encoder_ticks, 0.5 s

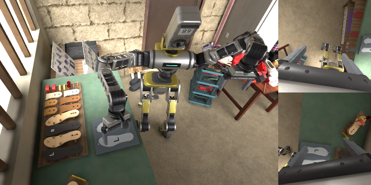R joints 117 42 -107 64 -79 85 -18, 590 -331 1080, 27 -1 -96, 59 -79 18, 110. L joints 154 33 -130 80 138 -103 33, 412 231 1230, 0 0 -100, 0 -100 0, 110. Torso joints 376. Base. Camera 983 -289 1787, -69 7 -72, 4 100 6
3374,2529,826,2779,1147,3011,1844,110,3804,2423,568,2954,3622,872,2426,110,376,0,0,2048

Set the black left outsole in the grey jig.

3232,2609,883,2723,969,2950,2294,110,3804,2425,567,2958,3621,875,2427,110,378,0,0,2048
